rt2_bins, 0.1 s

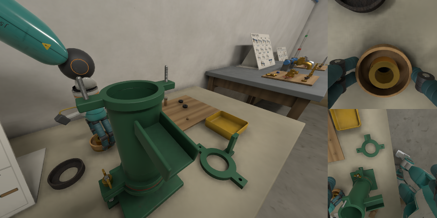R 362 -197 385, 0 1 -100, -88 -48 -1, 126, tips 0 -75 146, 12 74 147, -12 74 147. L 492 208 26, -1 1 -100, 63 78 0, 69, tips 0 46 146, 12 -39 147, -12 -40 146. Base. Head 0 30. Camera 199 0 310, 87 0 -50, 0 -100 0

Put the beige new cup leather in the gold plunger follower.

0 128 128 128 128 128 128 0 128 128 128 128 128 128 128 128 128 128 128 128 128 128 128 104 128 130 128 128 126 128 128 126 128 128 128 128 128 128
